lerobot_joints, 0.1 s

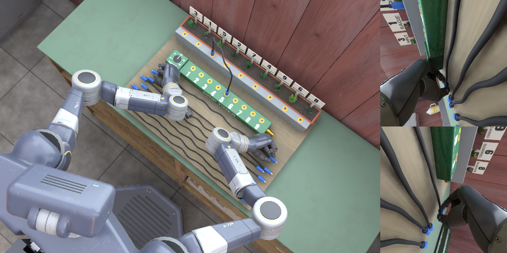R joints 24 79 -114 82 26 -96 56, 560 -263 40, -5 -81 -59, 100 -6 0, 2, tips 15 35 124, 16 59 126, 6 44 66, -10 42 59, -21 41 53. L joints 25 61 -95 78 5 -104 44, 551 253 25, -12 80 -59, -99 -15 0, 0, tips 14 -36 124, 16 -59 125, 7 -44 66, -10 -41 59, -21 -40 53. Torso joints 587. Base. Camera 170 -211 1363, 21 17 -96, 64 -77 1
{"right_j1.pos": 24.4, "right_j2.pos": 78.9, "right_j3.pos": -113.5, "right_j4.pos": 82.1, "right_j5.pos": 26.0, "right_j6.pos": -96.3, "right_j7.pos": 55.6, "right_grip.pos": 2, "right_thumb_x.pos": 14.6, "right_thumb_y.pos": 35.2, "right_thumb_z.pos": 124.3, "right_index_x.pos": 16.0, "right_index_y.pos": 59.2, "right_index_z.pos": 125.6, "right_middle_x.pos": 6.4, "right_middle_y.pos": 44.4, "right_middle_z.pos": 65.8, "right_ring_x.pos": -9.7, "right_ring_y.pos": 41.7, "right_ring_z.pos": 58.8, "right_little_x.pos": -21.2, "right_little_y.pos": 41.1, "right_little_z.pos": 53.1, "left_j1.pos": 24.7, "left_j2.pos": 61.0, "left_j3.pos": -94.9, "left_j4.pos": 77.9, "left_j5.pos": 4.5, "left_j6.pos": -104.3, "left_j7.pos": 43.7, "left_grip.pos": 0, "left_thumb_x.pos": 14.5, "left_thumb_y.pos": -36.4, "left_thumb_z.pos": 123.8, "left_index_x.pos": 15.6, "left_index_y.pos": -59.3, "left_index_z.pos": 125.3, "left_middle_x.pos": 6.6, "left_middle_y.pos": -44.1, "left_middle_z.pos": 66.0, "left_ring_x.pos": -10.0, "left_ring_y.pos": -40.8, "left_ring_z.pos": 58.9, "left_little_x.pos": -21.3, "left_little_y.pos": -40.1, "left_little_z.pos": 53.4, "t1.pos": 586.8, "forward.pos": 0.0, "left.pos": 0.0, "turn_left.pos": 0.0}

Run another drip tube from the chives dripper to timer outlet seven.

{"right_j1.pos": 25.8, "right_j2.pos": 80.0, "right_j3.pos": -111.6, "right_j4.pos": 84.2, "right_j5.pos": 27.0, "right_j6.pos": -96.2, "right_j7.pos": 55.2, "right_grip.pos": 0, "right_thumb_x.pos": 15.6, "right_thumb_y.pos": 42.2, "right_thumb_z.pos": 122.3, "right_index_x.pos": 17.0, "right_index_y.pos": 51.7, "right_index_z.pos": 123.6, "right_middle_x.pos": 6.3, "right_middle_y.pos": 44.4, "right_middle_z.pos": 65.6, "right_ring_x.pos": -9.8, "right_ring_y.pos": 42.1, "right_ring_z.pos": 58.3, "right_little_x.pos": -21.5, "right_little_y.pos": 41.1, "right_little_z.pos": 52.5, "left_j1.pos": 24.9, "left_j2.pos": 61.2, "left_j3.pos": -94.5, "left_j4.pos": 78.4, "left_j5.pos": 5.0, "left_j6.pos": -104.5, "left_j7.pos": 43.4, "left_grip.pos": 0, "left_thumb_x.pos": 16.5, "left_thumb_y.pos": -50.8, "left_thumb_z.pos": 118.8, "left_index_x.pos": 18.6, "left_index_y.pos": -42.9, "left_index_z.pos": 119.4, "left_middle_x.pos": 6.6, "left_middle_y.pos": -44.1, "left_middle_z.pos": 64.0, "left_ring_x.pos": -10.0, "left_ring_y.pos": -41.9, "left_ring_z.pos": 56.8, "left_little_x.pos": -21.1, "left_little_y.pos": -40.6, "left_little_z.pos": 52.1, "t1.pos": 586.7, "forward.pos": 0.0, "left.pos": 0.0, "turn_left.pos": 0.0}
